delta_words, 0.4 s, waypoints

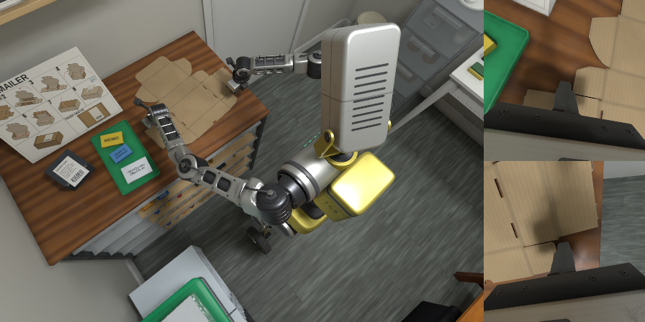R 17 1047 744, -14 98 13, 67 0 74, 0. L -351 1045 581, -38 86 34, 67 0 74, 0. Base. Camera 1921, 4 94 35, 100 -5 0

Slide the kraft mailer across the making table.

R right 42 down 1 near 32 tipnear 1 cw 2 L right 47 near 10 cw 3 tipright 1 B500500500
